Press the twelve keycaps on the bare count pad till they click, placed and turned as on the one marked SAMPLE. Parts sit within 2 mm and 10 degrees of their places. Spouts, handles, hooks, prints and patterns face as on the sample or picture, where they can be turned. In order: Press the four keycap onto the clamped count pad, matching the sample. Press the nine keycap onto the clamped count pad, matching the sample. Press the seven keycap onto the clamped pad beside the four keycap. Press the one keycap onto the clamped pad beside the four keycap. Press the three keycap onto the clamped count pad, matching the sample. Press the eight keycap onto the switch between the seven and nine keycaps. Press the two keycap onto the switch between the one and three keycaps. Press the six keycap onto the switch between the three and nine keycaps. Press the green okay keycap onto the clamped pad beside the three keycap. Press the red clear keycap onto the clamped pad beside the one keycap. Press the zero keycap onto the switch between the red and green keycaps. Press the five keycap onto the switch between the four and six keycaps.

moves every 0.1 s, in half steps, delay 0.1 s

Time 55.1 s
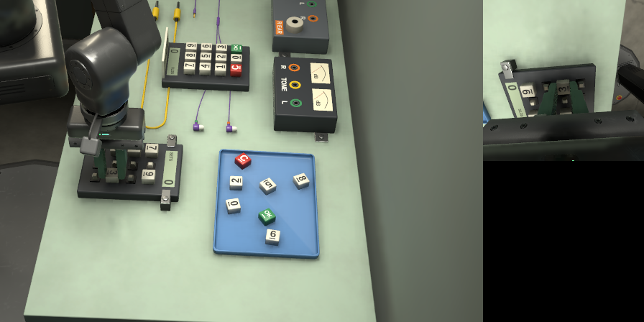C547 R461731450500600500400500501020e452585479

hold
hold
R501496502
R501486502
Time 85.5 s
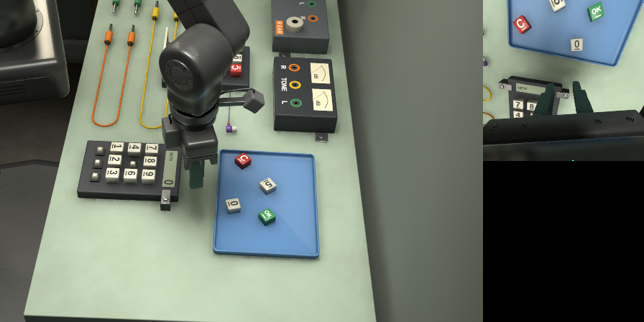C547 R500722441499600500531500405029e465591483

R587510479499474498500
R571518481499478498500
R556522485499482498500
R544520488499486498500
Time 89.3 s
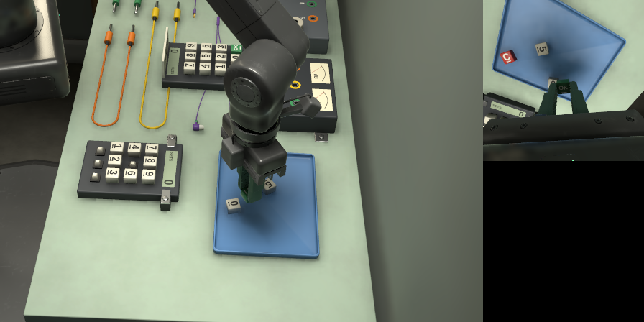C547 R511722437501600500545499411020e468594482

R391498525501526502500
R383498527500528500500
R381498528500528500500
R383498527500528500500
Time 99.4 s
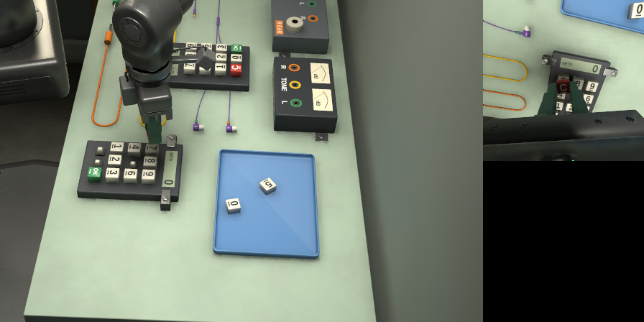C547 R471723465501600500519500402020e452578494

R418508503499528502500
R436512503499524502500
R451512501500518500500
R465510501500512500500
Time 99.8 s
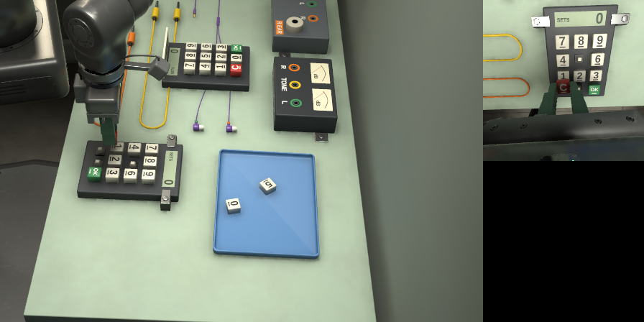C547 R456725465500600500502500400020e449577490

R478506502500506500500
hold
hold
hold
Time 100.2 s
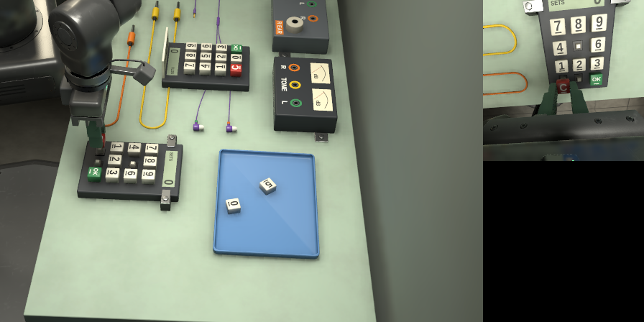C547 R453726465500600500499500400020e448578489

hold
hold
R501500502
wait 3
R499506502
R499512502
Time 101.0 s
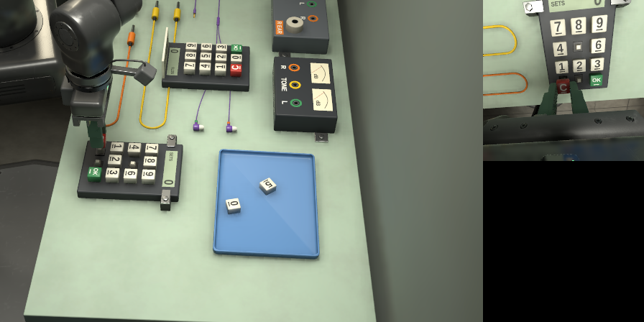C547 R454726465500600500499500400020e449578488

R501512502
R500510500
R498510501
R499512502
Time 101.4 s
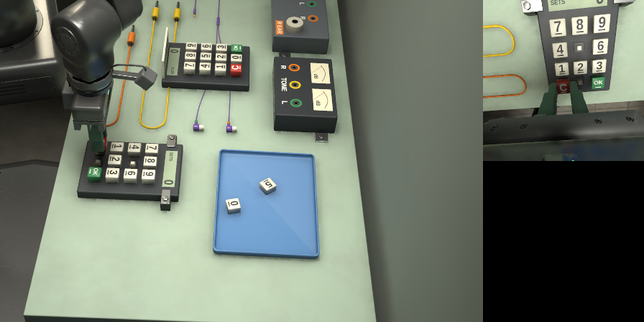C547 R454729465500600500499500400020e452580486

R499516502
R499518502
R499520502
R501524502
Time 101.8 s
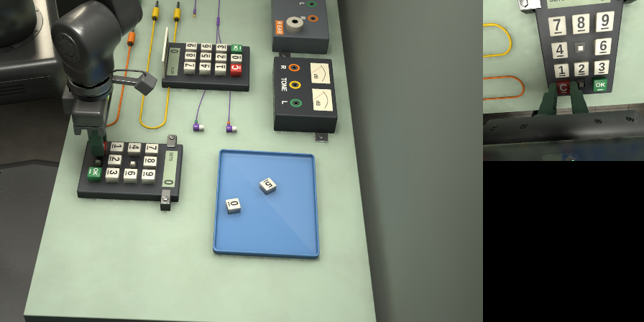C547 R453731465500600500499500400020e454582485

R501526502
hold
hold
R501512502
R501502502500500500510
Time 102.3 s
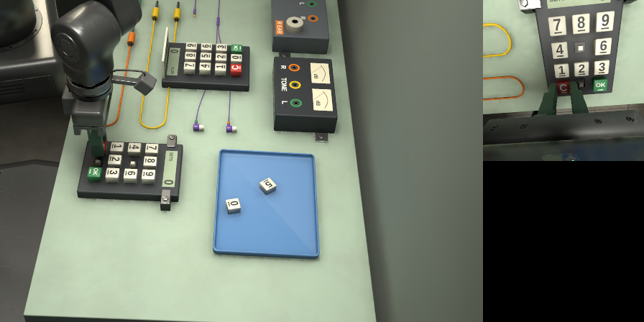C547 R453731465500600500499500400020e454582485

R501500502500500500506
hold
hold
hold
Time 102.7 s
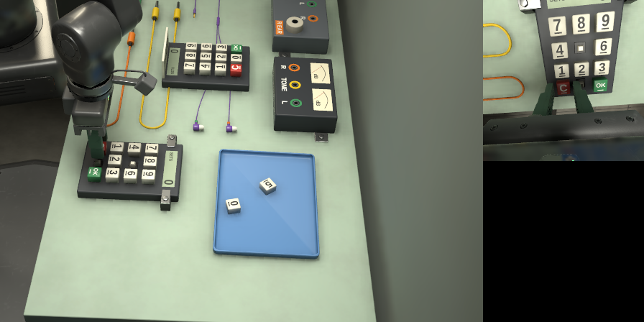C547 R454731465500600500499500400030e454582485

R498496501
hold
R499486502
R501472502
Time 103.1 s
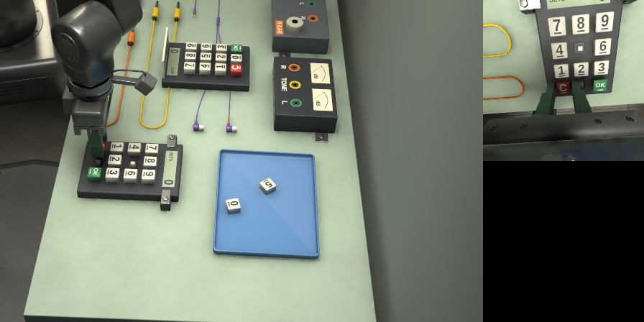C547 R454731465500600500499500400026e452581486

R508460498
R519460493500498500503
R536474486500496500500
R552488478500494500500
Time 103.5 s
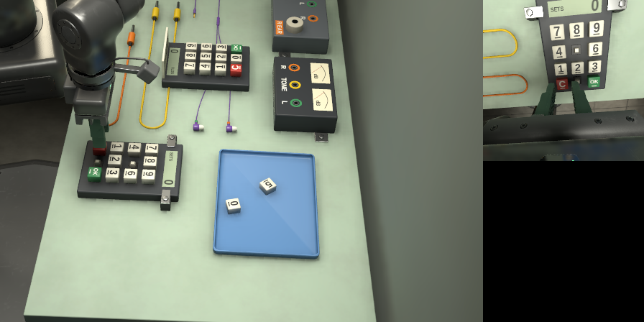C547 R456723464500600500500500400026e447576491

R572496468500490500500
R589500462500488500500
R604500456500488500500
R611500452500488500500
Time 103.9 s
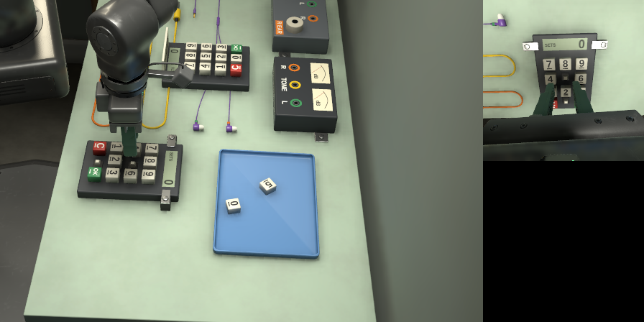C547 R473722456500600500507500400029e454581489

R607502453500486500500
R600506457499486498500
R587512462499490498500
R574516468499492498500
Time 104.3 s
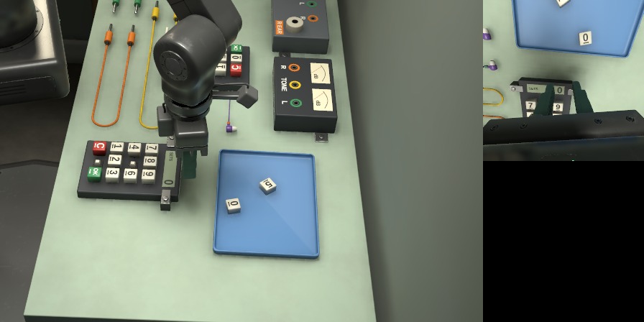C547 R496723446500600500517500401029e464589485

R560520476499492498500
R545520482498494501500
R528516488498496501500
R517512493
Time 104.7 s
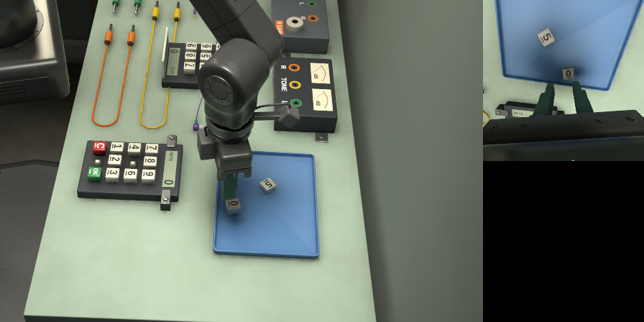C547 R509728441499600500522500402029e470596482

hold
R500500500
hold
hold
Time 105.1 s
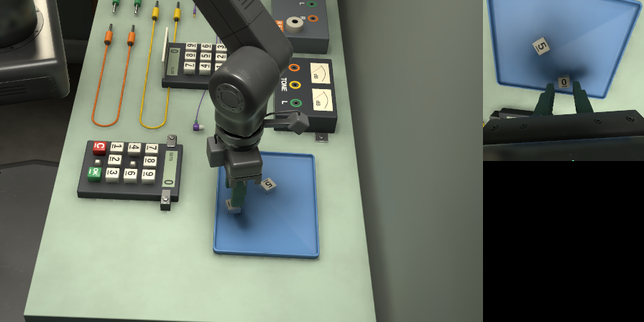C547 R510729440500600500522500402029e471597482

hold
hold
R496498501
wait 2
R498498501
hold
R498500501
R498510501
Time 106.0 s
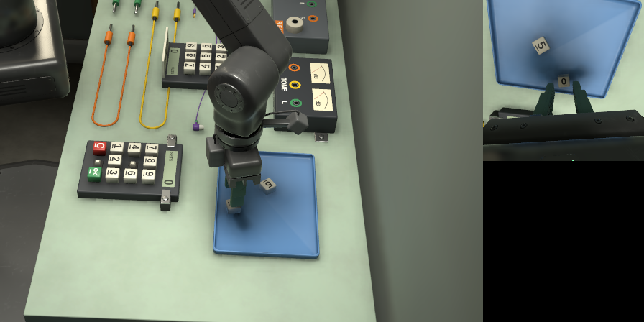C547 R510729440500600500522500402029e471597482

R498522499
R498524499
R498520501
R497514503
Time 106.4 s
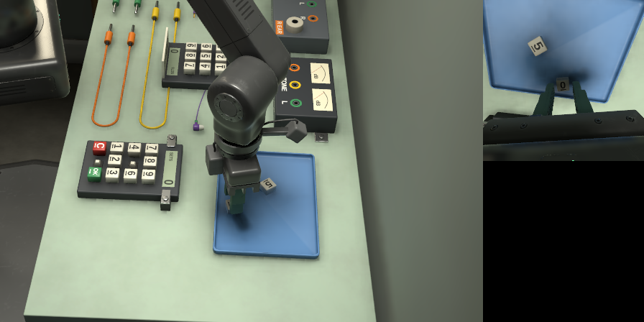C547 R510734439500600500522500402029e473600480

hold
R498500501
R498498501499500498471
hold
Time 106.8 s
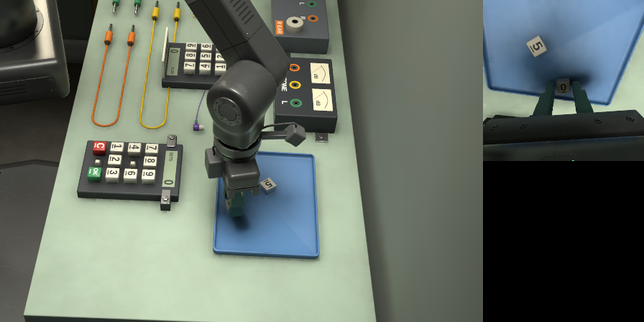C547 R510735439500600500522500402029e474601480

hold
hold
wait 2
R498484501
R498468501
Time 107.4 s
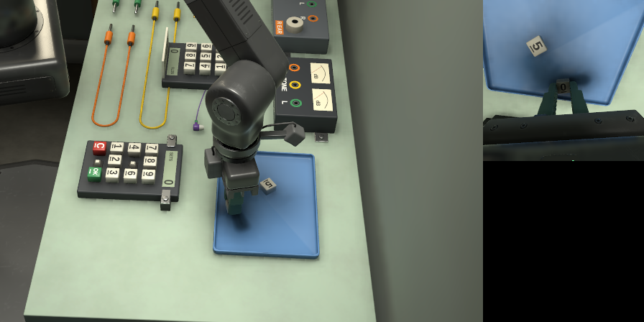C547 R510735439500600500522500402020e473600480

R491452505
R479446508501502502500
R462454512500504500500
R443470519500506500500
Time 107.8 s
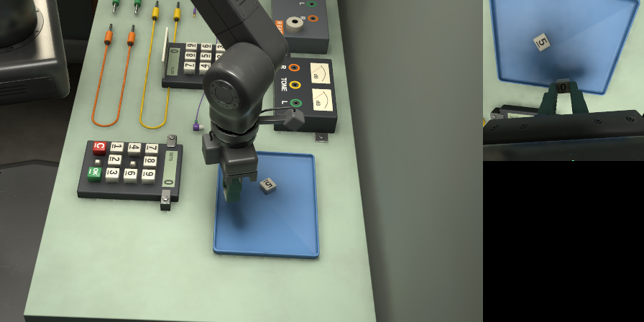C547 R507725440500600499521499402020e467592484

R422484525500510500500
R406494529500512500500
R395498534500512500500
R388500536501514502500
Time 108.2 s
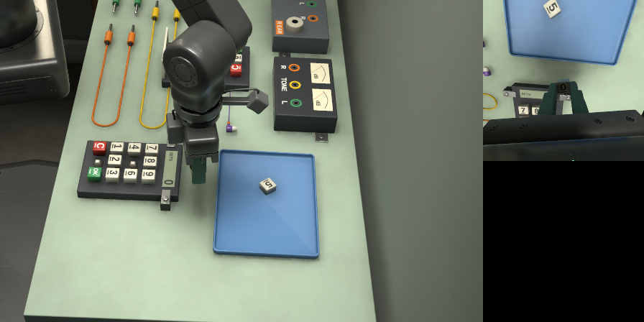C547 R490722446500600499514499401020e458584486

R388500536501514502500
R395502534500512500500
R411506530500510500500
R424510526501508502500
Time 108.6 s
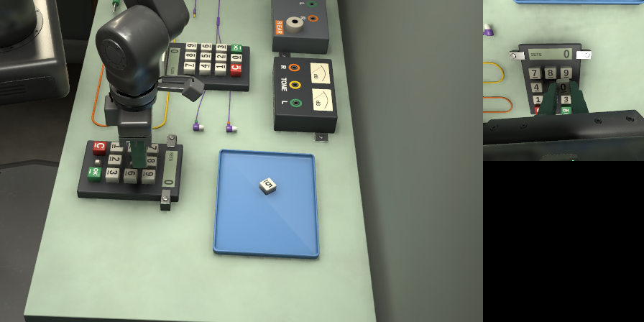C547 R467723453500600500504500400020e449579487

R439512520501508502500
R453510517500506500500
R468508511500504500500
R481506507
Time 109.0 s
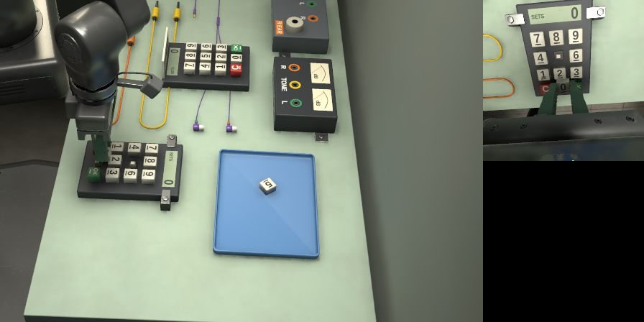C547 R455725457500600500499500400020e447578485

R491504505
R497500503
hold
hold
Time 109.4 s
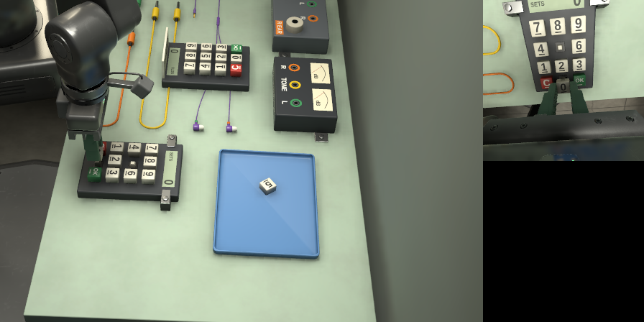C547 R453726457500600500499500400020e447579484

hold
hold
R501500502
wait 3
R500506500
R500510500
R501512502
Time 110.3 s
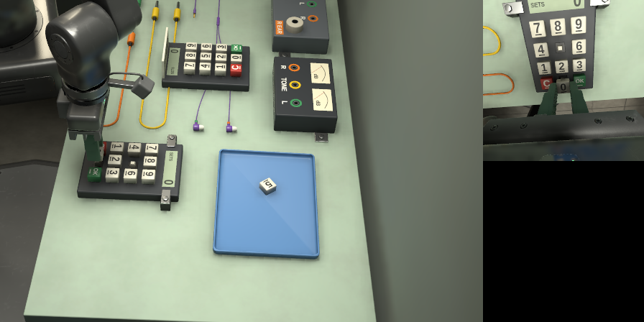C547 R453727457500600500499500400020e448580483

R499510502
R499510502
R499508502
hold
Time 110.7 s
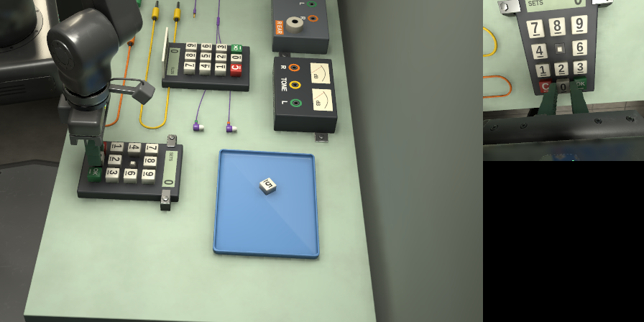C547 R453729457500600500499500400020e450581482

R498500501500500500510
R500500500500500500505
hold
hold
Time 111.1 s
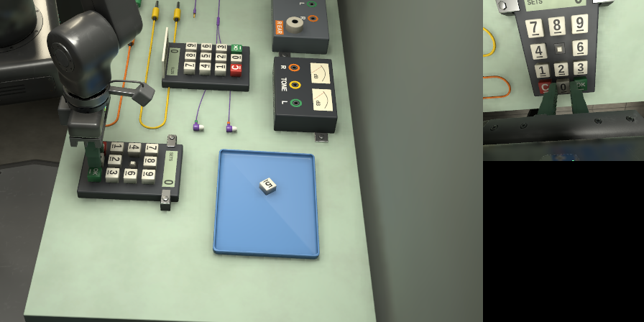C547 R453730457500600500499500400020e450582482

hold
hold
R499498502
R499492502
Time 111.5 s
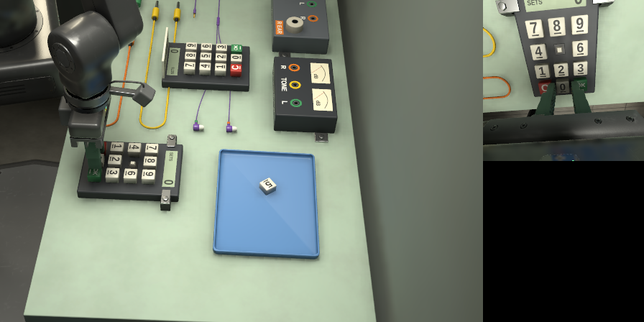C547 R453730457500600500499500400025e450582482

R501488502500500500475
hold
hold
R498498501
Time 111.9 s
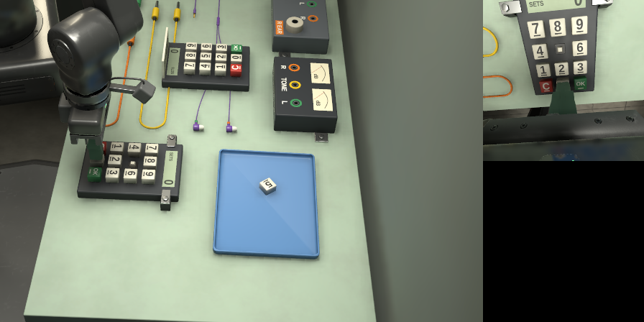C547 R454728457500600500499500400000e449581483

R499498502
R499504502
R501512502
R500516500
R499516502
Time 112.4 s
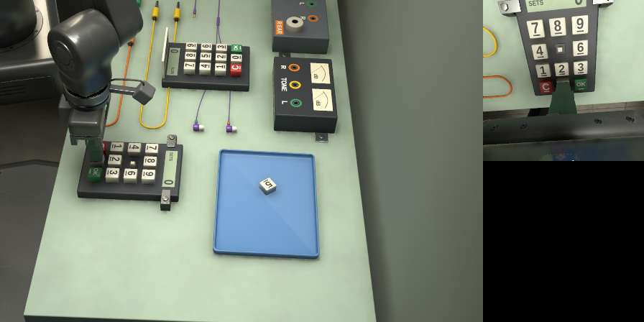C547 R454730457500600500499500400000e450582482

R499520502
R499526502
R499528502
hold
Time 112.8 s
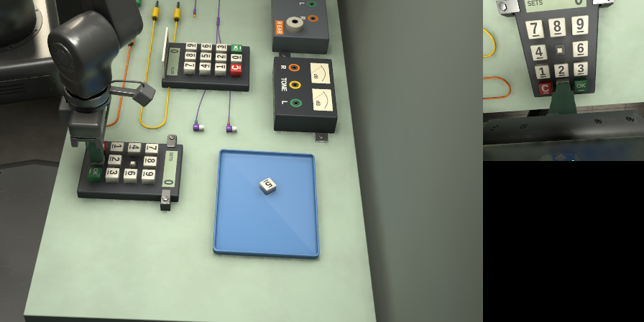C547 R454730457500600500499500400000e451582481

hold
R499512502
R499498502
R499484502
R501470502
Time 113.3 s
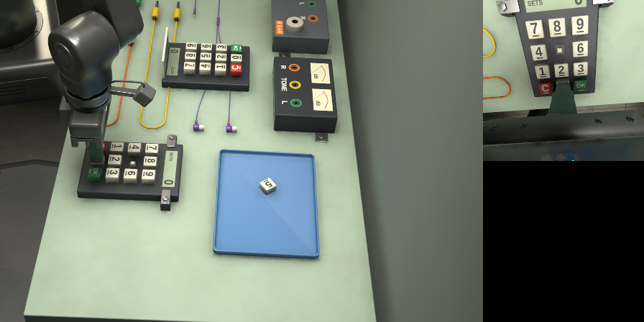C547 R454729457500600500499500400000e449581483

R506464500
R516466500499496498528
R537478498500490500500
R555492498500486500500
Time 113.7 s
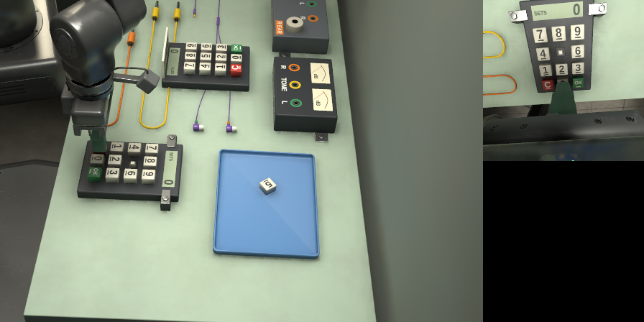C547 R458722457500600500502500400000e446577488

R577500494500480500500
R593500492500476500500
R606500492500474500500
R614500492500472500500
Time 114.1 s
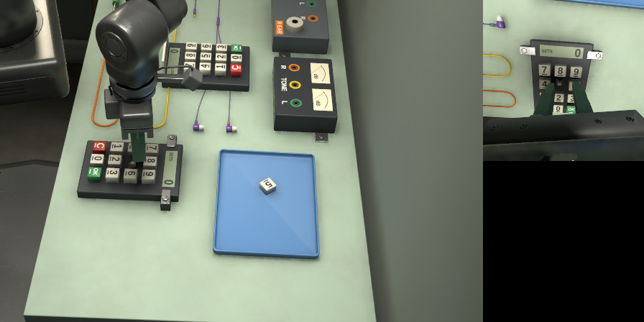C547 R477722455499600500519500402028e454581489

R618498491499470498500
R615498490499470498500
R609502489499472498500
R603506491499472498500
